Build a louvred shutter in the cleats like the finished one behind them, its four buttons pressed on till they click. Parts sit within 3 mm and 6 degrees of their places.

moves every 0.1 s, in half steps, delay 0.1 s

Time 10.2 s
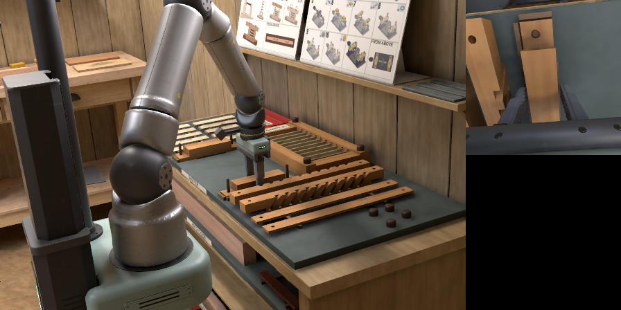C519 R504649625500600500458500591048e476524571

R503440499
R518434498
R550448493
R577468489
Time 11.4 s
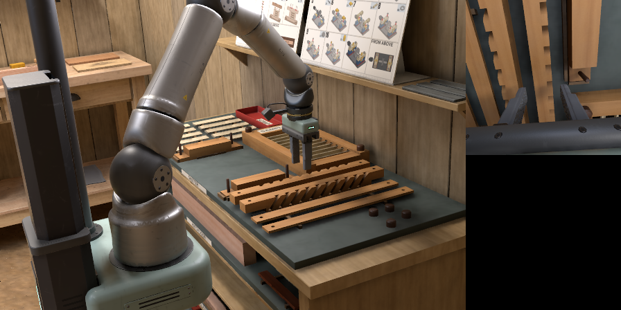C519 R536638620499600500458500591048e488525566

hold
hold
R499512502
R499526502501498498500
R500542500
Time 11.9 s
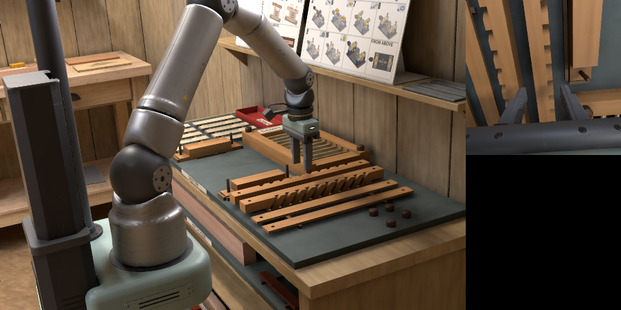C519 R536640620500600500458500591048e489526566

R498550499
R500544500
R500532500
R500516500
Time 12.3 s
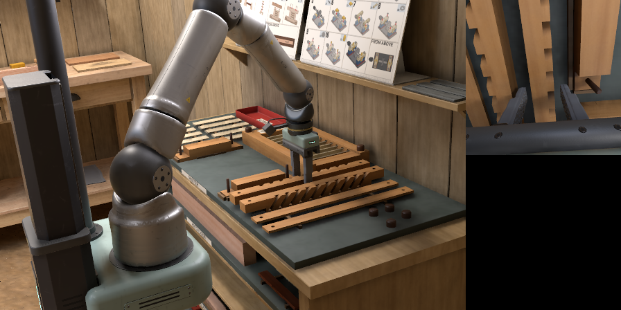C519 R536649620500600500458500591048e491530570

hold
hold
R501500498500500500460
R501500498500500500460
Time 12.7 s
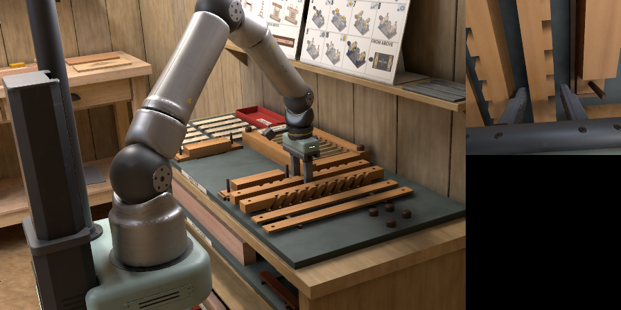C519 R536651620500600500458500591043e492530570

R500500500500500500460
R500500500500500500490
R500496500500500500490
R500482500500500500490
R500462500
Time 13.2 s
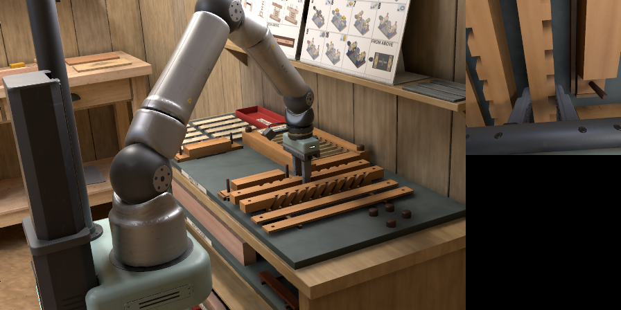C519 R536649620500600500458500591031e491530569

R499434502
R495412504500504500500
R474426514500516500500
R455456525500528500500
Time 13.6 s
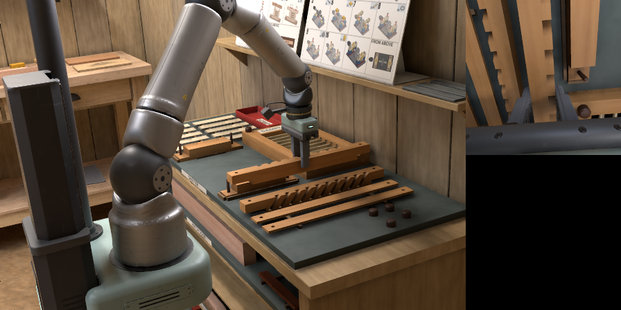C519 R533634622500600501463500593031e485523565

R444482530500534500500
R444494530500538500500
R443500532500536500500
R443500532500536500500
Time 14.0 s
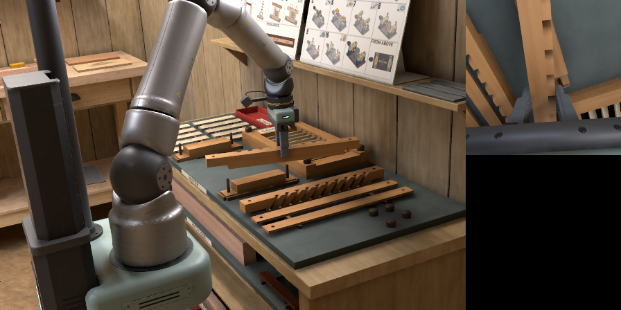C519 R521631629501600500490500600031e477522567

R441500531500536500500
R442498529500536500500
R444498530500536500500
R444498530500536500500
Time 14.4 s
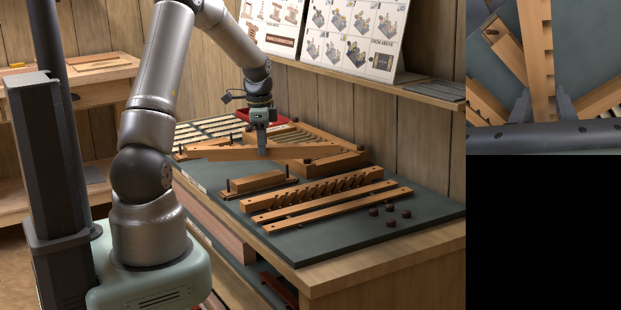C519 R508631636501600500519500598031e469522571

R441500531500536500500
R441500531500536500500
R443498532500536500500
R444498530502536501500
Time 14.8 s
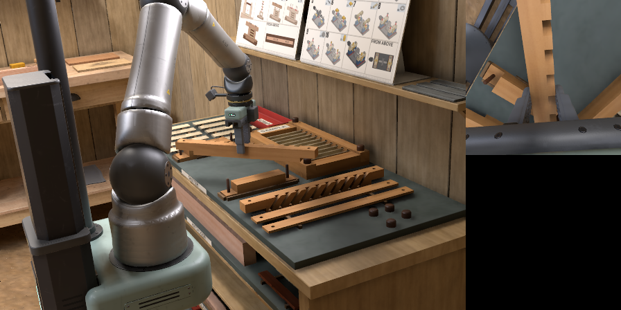C519 R495632643501600499546500589031e461524575

R444498530502536501500
R444498530500536500500
R443500532500536500500
R441500531500536500500
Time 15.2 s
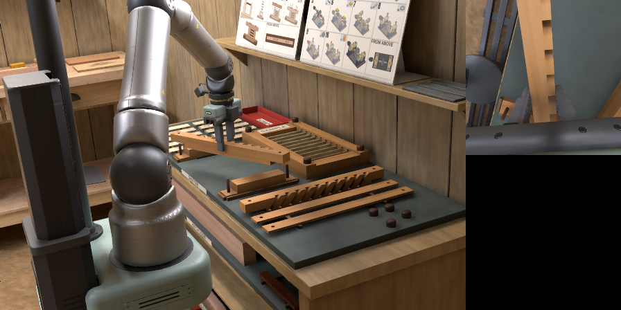C519 R483632650500600500569500572031e454526578

R444498530500536500500
R442500529500536500500
R447512530500534500500
R452528526500530500500
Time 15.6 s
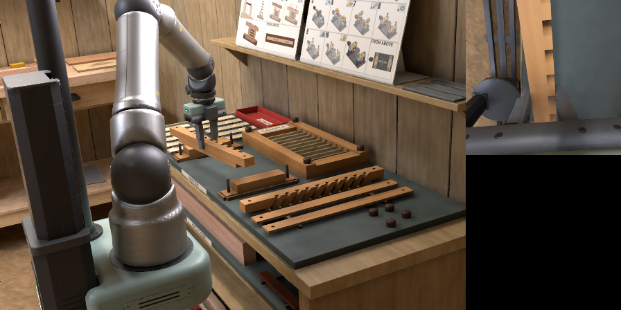C519 R470633657500600499587500550031e446530582

R471536514502518501500
R491534506
R500520500
hold
